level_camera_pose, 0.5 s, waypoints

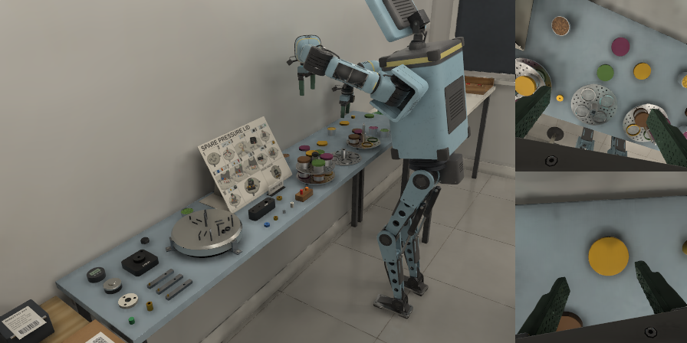R 457 824 2448, -6 100 5, 49 -1 87, 76. L 201 558 2050, 0 100 0, 52 0 86, 110. Base. Camera 895, -3 43 90, 100 7 0
R614706862494600505549499587076 L550640762500600500552500586110 B500500500

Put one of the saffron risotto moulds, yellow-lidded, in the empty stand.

R614709865494600505550499586076 L550639762
